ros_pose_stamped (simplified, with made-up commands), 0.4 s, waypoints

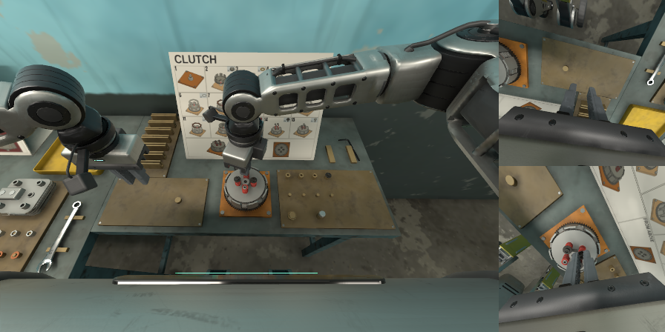R 353 9 99, 0 0 -100, 93 -36 0, 8. L 306 250 134, 0 0 -100, 1 100 0, 22. Base. Head 0 57. Camera 110 0 489, 54 0 -84, 0 -100 0
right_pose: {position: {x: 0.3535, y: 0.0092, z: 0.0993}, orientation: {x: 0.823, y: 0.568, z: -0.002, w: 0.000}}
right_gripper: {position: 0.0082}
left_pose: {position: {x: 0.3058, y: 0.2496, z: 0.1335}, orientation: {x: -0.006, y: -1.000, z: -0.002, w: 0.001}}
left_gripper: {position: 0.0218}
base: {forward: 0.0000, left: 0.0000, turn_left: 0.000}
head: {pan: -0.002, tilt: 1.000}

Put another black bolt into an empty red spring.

right_pose: {position: {x: 0.3538, y: 0.0088, z: 0.0939}, orientation: {x: 0.826, y: 0.564, z: -0.002, w: -0.001}}
right_gripper: {position: 0.0005}
left_pose: {position: {x: 0.3055, y: 0.2495, z: 0.1330}, orientation: {x: -0.006, y: -1.000, z: -0.004, w: 0.001}}
head: {pan: 0.000, tilt: 0.998}
